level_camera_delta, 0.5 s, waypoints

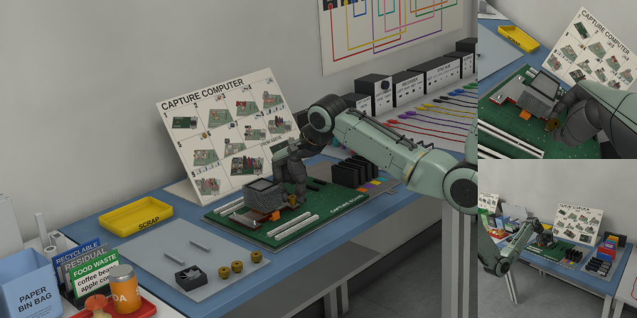R 58 640 1384, -1 100 1, -58 -1 81, 4, tips 10 39 149, 30 71 151, 8 54 85, -14 50 75. Base. Camera 1493, -4 36 93, 99 11 0

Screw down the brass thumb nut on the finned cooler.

R500500500500500500496t512496500i491504500m500500500r500500499 B500500500
